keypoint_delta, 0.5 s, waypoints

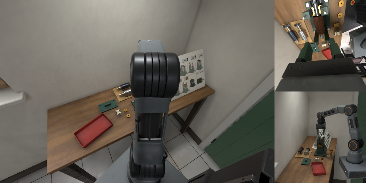R 39 444 529, 0 100 0, 45 0 -89, 53. Base. Head -45 46. Camera 1443, 0 72 70, 100 0 0

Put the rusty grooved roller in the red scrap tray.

R510585506500500500501499501 B500500500
